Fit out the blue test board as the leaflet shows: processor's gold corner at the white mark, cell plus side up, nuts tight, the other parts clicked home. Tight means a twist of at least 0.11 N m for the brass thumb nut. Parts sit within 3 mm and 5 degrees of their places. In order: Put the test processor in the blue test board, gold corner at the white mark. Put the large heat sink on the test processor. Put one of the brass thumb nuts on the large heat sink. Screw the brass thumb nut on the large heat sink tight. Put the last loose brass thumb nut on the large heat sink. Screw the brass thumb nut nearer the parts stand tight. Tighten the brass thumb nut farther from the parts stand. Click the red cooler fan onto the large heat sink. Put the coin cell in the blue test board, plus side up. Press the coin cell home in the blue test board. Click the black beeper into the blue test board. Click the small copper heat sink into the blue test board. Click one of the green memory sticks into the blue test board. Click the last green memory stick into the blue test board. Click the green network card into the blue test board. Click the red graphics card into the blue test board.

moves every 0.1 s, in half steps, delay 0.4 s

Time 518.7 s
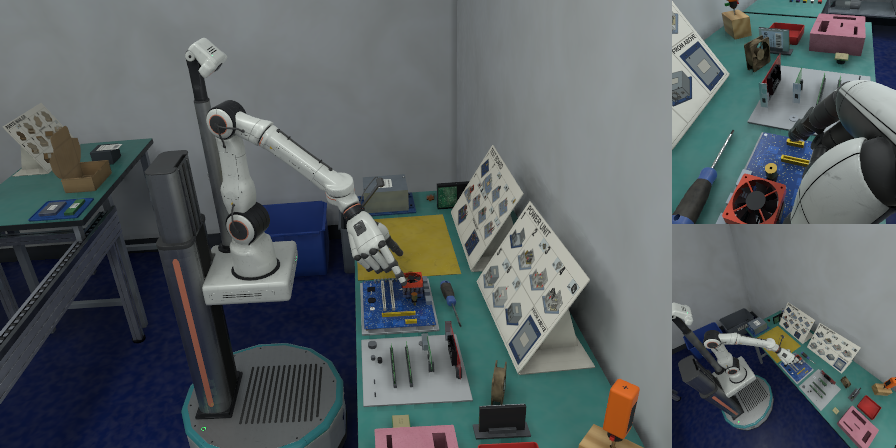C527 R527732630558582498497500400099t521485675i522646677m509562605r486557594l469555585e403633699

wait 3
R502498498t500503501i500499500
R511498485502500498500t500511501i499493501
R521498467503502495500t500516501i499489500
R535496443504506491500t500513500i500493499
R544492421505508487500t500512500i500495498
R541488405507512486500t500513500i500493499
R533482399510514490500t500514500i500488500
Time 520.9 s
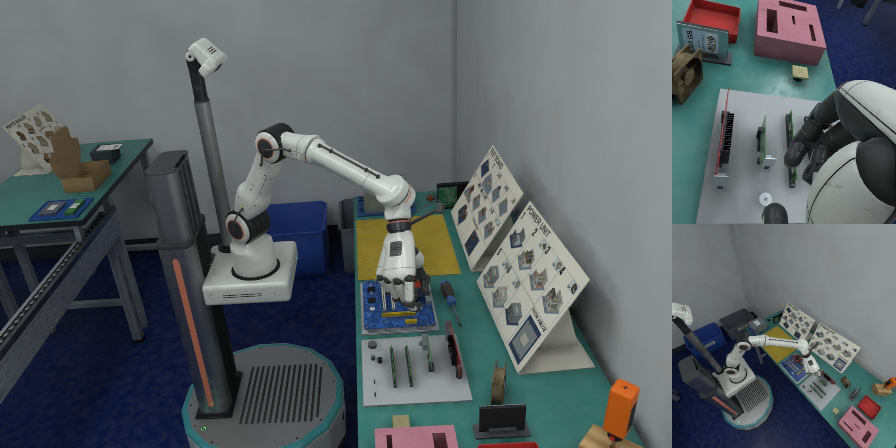C527 R537730578527596499461510409023t523534656i524594657m509562605r486557594l469555585e443645671

R496520501t500502500
hold
Rt500498499i501498499
Rt500501499i501495498m500500498r500500498l501501498
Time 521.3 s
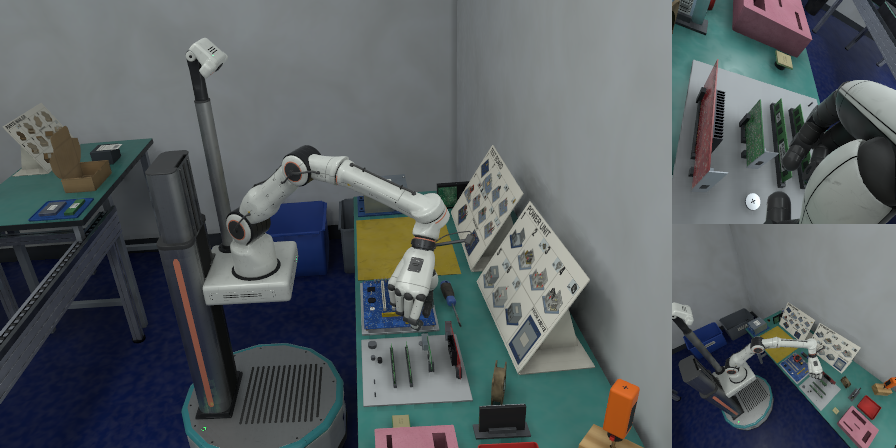C527 R536744575500600499453499412013t524542655i525590657m509562605r486557594l469555585e460661663

Rt500501500i500499500m500500501r499500500l501500500
Ri499501501m500500501r500500501
Rr500500501
R497496503i500501500
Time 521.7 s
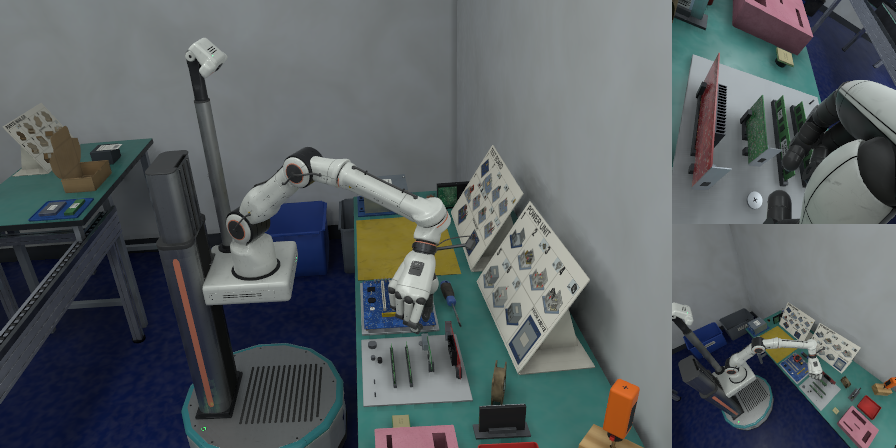C527 R536745575499600498453498412012t524542654i525589656m509562605r486557594l469555585e462662662

hold
hold
hold
R498514500
R498528500498502500500
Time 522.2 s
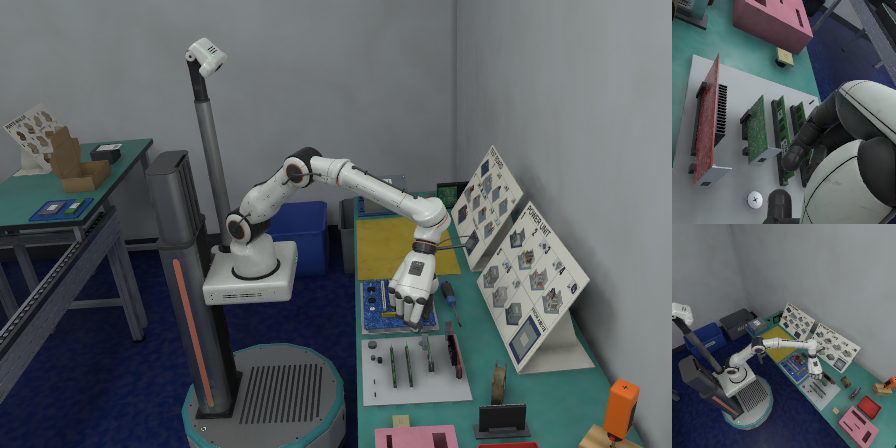C527 R535745575499600498453498412011t524544654i525589657m509562605r486557594l470555585e462662662

R498538502498504500500
R498538502
R496538501
R496534501
R498528502
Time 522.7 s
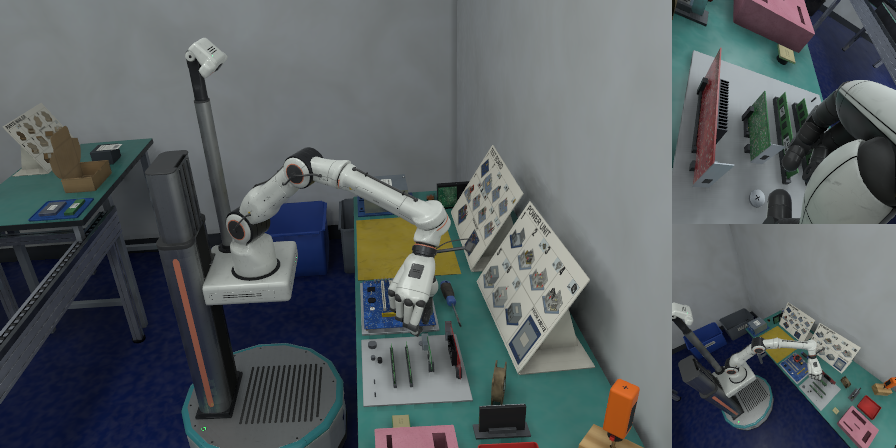C527 R535749575499600498453497412011t524544654i525589657m509562605r486557594l470555585e462663662

R498522502
hold
R498500500
hold
